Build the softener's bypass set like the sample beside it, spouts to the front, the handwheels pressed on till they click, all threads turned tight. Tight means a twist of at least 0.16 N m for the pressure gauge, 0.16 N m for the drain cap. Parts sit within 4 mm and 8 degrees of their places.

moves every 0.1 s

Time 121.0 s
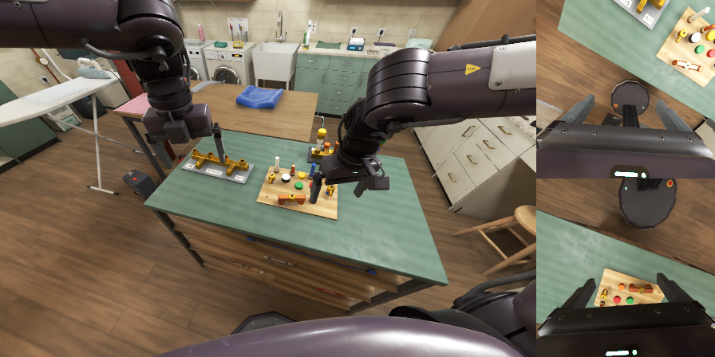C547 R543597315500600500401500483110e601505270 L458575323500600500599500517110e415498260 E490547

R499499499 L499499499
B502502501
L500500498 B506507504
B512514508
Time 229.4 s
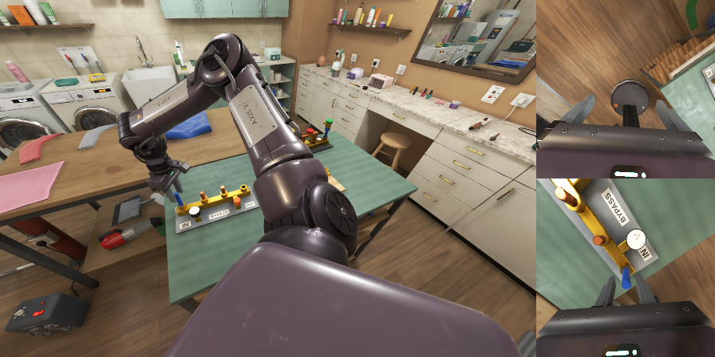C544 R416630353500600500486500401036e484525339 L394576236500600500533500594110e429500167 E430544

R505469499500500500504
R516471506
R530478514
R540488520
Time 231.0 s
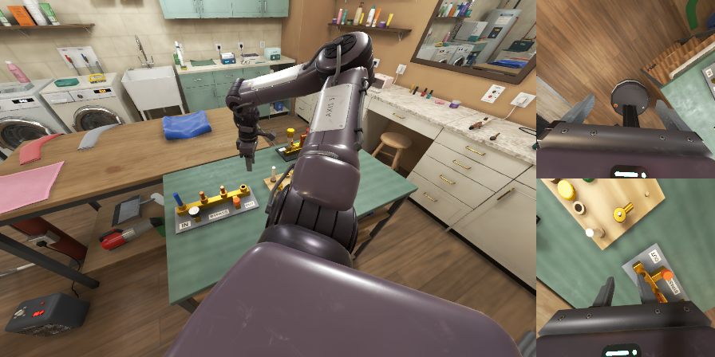C544 R485622388500600500486500401040e537524343 L393576235500600500533500594110e429500167 E430544

R546506522
R544508521
R540510518
R530512513
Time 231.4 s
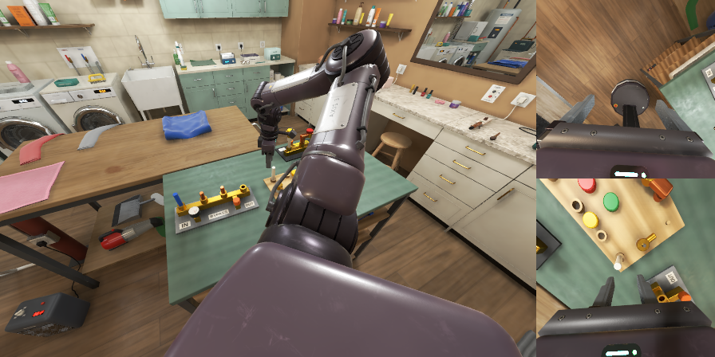C544 R503626397500600500486500401040e541524340 L393576235500600500533500594110e428500167 E430544

R518512508
R509508503
hold
hold
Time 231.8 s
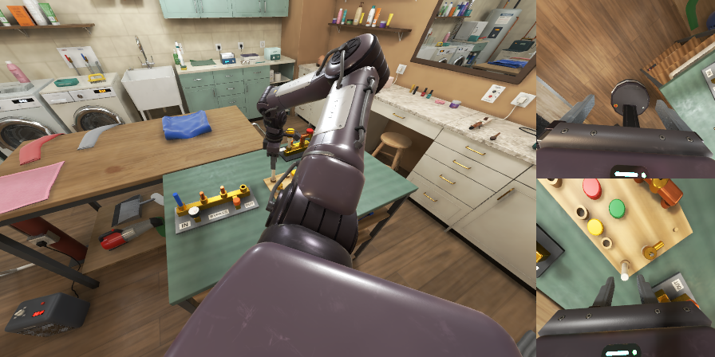C544 R506630399500600500486500401040e542525341 L393576235500600500533500594110e429500167 E430544

hold
R501507500
R501515501
R501518500
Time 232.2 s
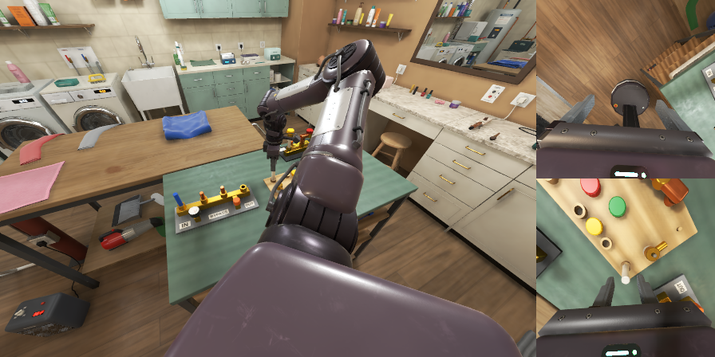C544 R506634400500600500486500401040e541527342 L393576235500600500533500594110e429500167 E430544

R500518499
R500516498
R501513498
R502506498
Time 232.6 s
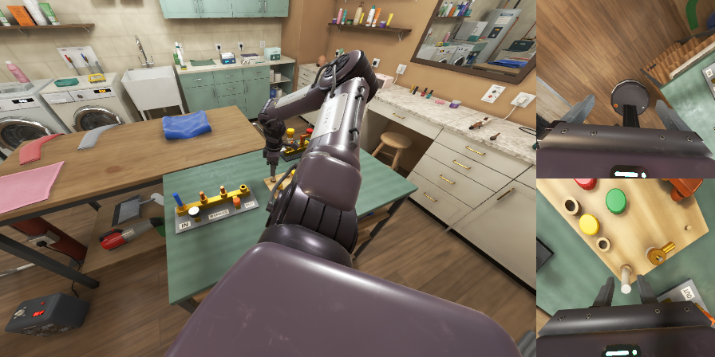C544 R506641400500600500486500401040e541531344 L393576235500600500533500594110e429500167 E430544

R501501498
hold
R500499499500500500460
hold
hold
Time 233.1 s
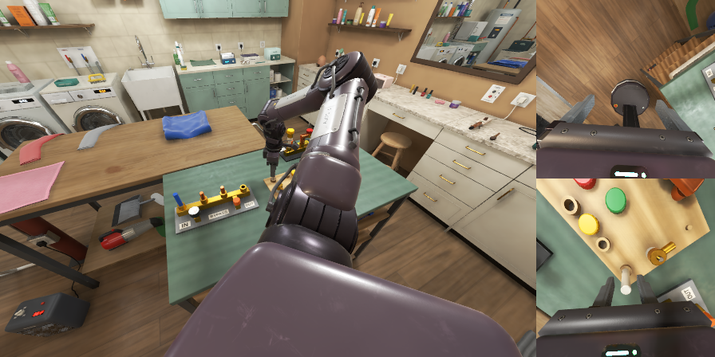C544 R506641400500600500486500401040e541532344 L393576235500600500533500594110e429500167 E430544

hold
hold
hold
hold
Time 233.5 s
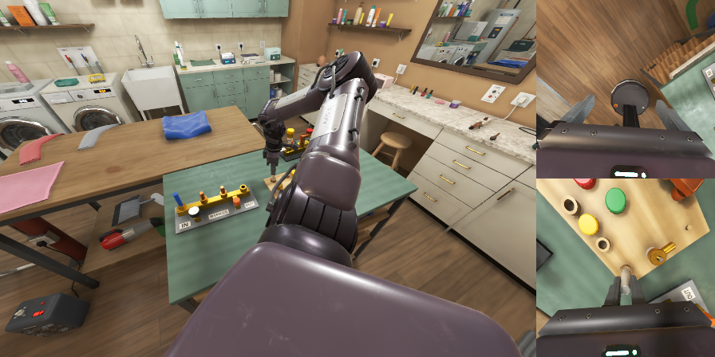C544 R506641400500600500486500401015e541532344 L393576235500600500533500594110e429500167 E430544

hold
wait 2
R501489498
R500479498
R494471494
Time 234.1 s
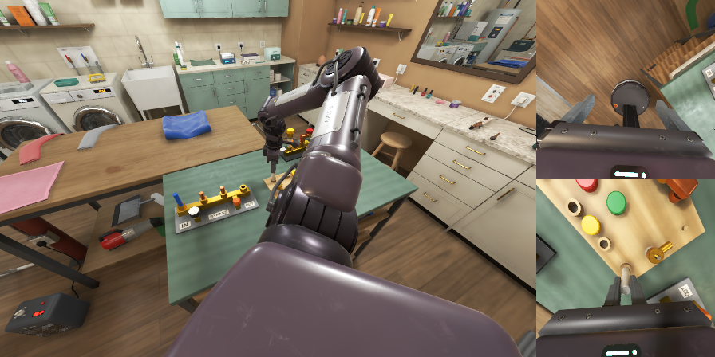C544 R506638399500600500486500401015e541529343 L393576235500600500533500594110e429500167 E430544

R486468488
R475471480e497487495
R466478473e495492498
R461485471e494498502
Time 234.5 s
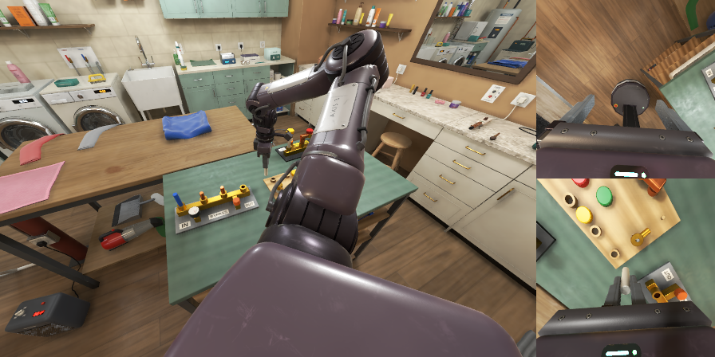C544 R497626394500600500486500401015e541523340 L393576235500600500533500594110e428500167 E430544

R460489471
R461494470
R464498471
R473504479
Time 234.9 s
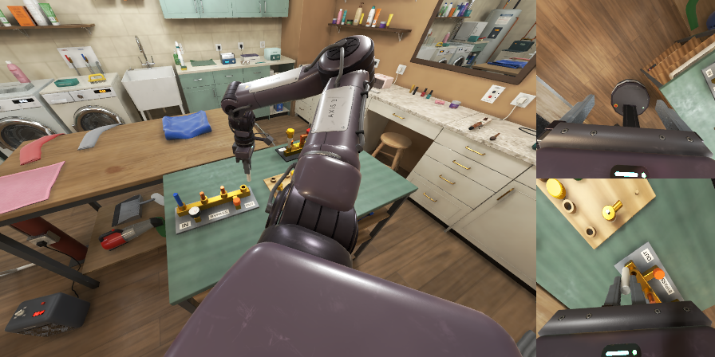C544 R478623379501600500486500401015e538526343 L393577235500600500533500594110e429500167 E430544

R484509487
R493507493
hold
hold
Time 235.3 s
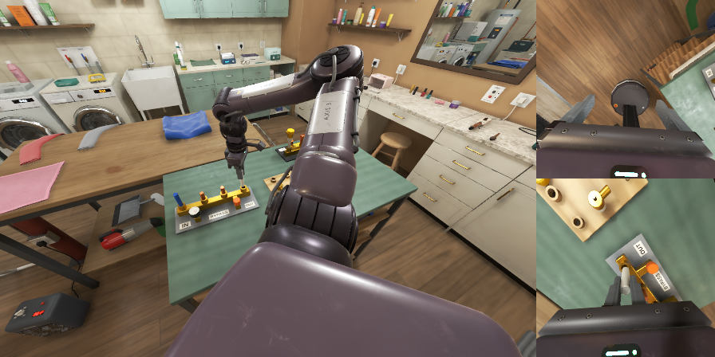C544 R473625376500600500486500401015e536529345 L394576235500600500533500594110e429500167 E430544

hold
R502504499
R502510500
R502510501
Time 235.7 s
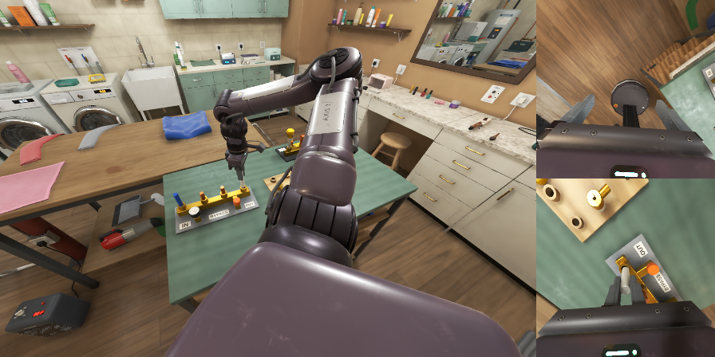C544 R473628377500600500486500401015e535530346 L394576235500600500533500594110e429500167 E430544

R501507500
hold
R501501498
R501501498
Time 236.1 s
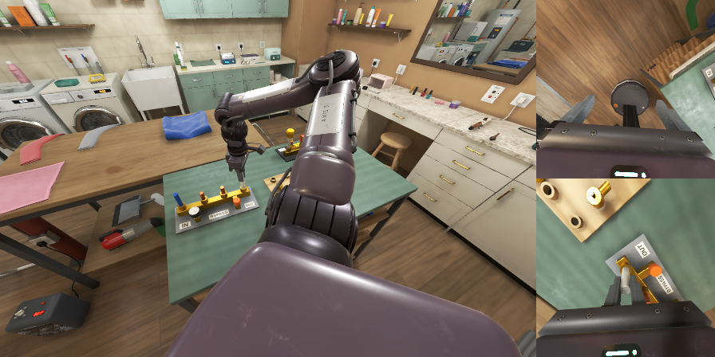C544 R473629377500600500486500401015e535531346 L394576235500600500533500594110e429500167 E430544

hold
R501502498
R501506498
R501511498
R501514498
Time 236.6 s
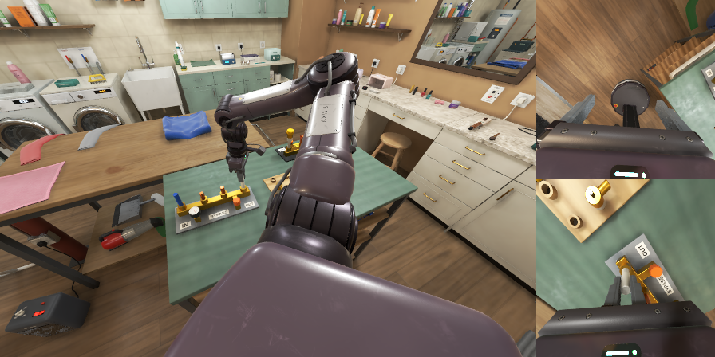C544 R473631377500600500486500401015e535532347 L393577236500600500533500594110e428500168 E430544

R501516498
R501516498
R501514498
R501514498
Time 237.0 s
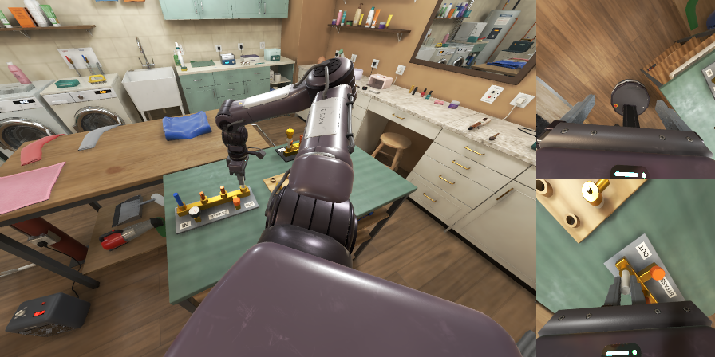C543 R473634378500600501486501401015e534534349 L393577236500600500533500594110e428500169 E430544

hold
hold
hold
R502510498
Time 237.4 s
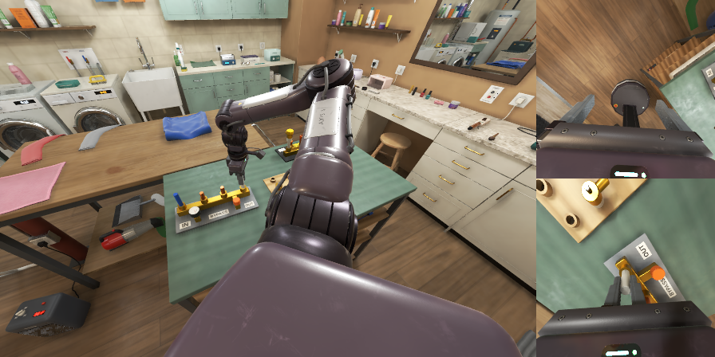C543 R472634378500600501486501401015e533535349 L393577236500600500533500594110e428500169 E430544

R502506498
R502502498
R502499498500500500521e499496499
hold
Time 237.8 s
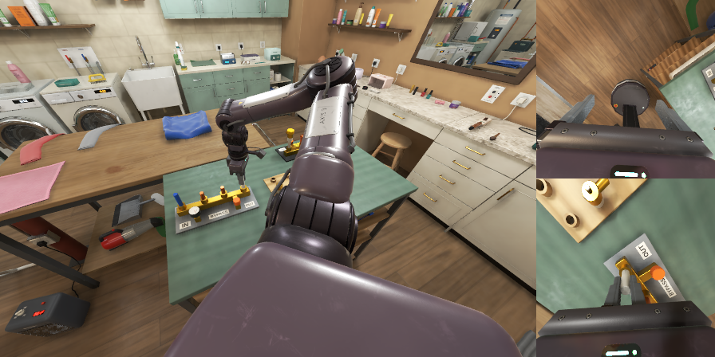C544 R473634377500600500486500401015e534533347 L393576236500600500533500594110e429500168 E430544

R501499498
hold
hold
hold
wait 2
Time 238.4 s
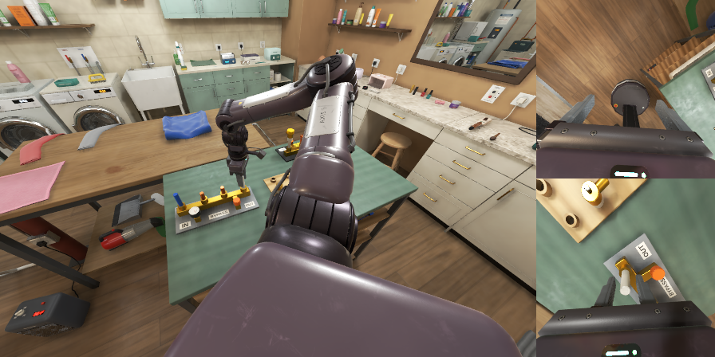C544 R473634377500600500486500401036e534533347 L394576235500600500533500594110e429500167 E430544

R501488499
R502478499
R503470498
R506468497500499500518
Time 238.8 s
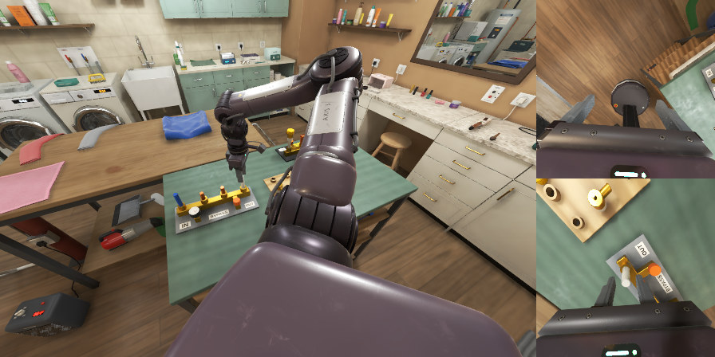C544 R474626377500600500486500401036e536529345 L394576235500600500533500594110e429500167 E430544

R523475497500493500500
R541486497500487500500
R551497497500485500500
R553505497500484500500
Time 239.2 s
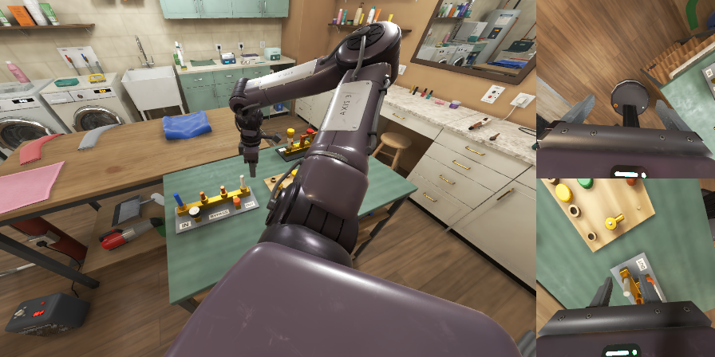C544 R489619376500600501502501400054e546520336 L394576235500600500533500594110e429500167 E430544

R553509496499484500500e517483477
R552510496500485500500
R551511496500485500500
R551511497500484500500
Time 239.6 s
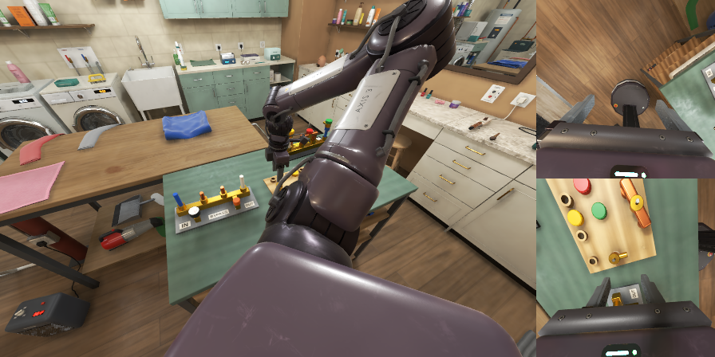C544 R512624375500600500526500404054e553513326 L393576236500600500533500594110e428500168 E430544

R552512497500484500500
R552513496500484500500
R550514496501484499500
R545516497501485499500
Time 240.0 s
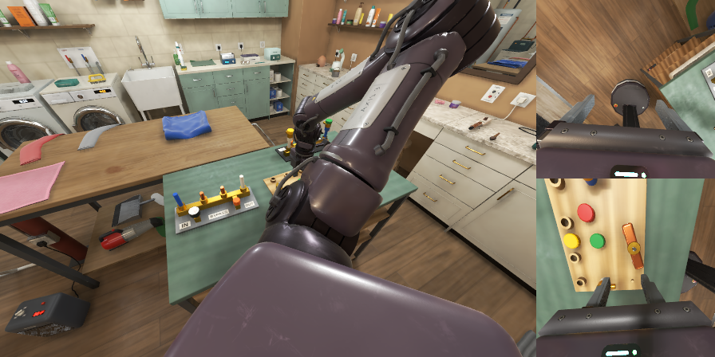C544 R534630374500600500549500413054e556510320 L393576236500600500533500594110e428500168 E430544

R534517498500485500500
R521516498500485500500
R510509498500491500500
hold
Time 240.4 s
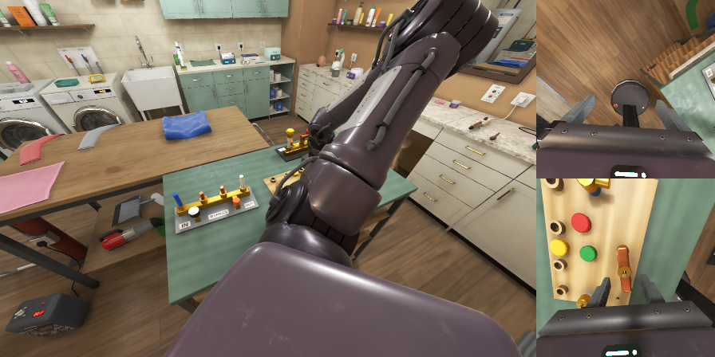C544 R544637374500600500565500424054e556511321 L393576236500600500533500594110e428500168 E430544

hold
hold
R501508501
R501516502501501500500
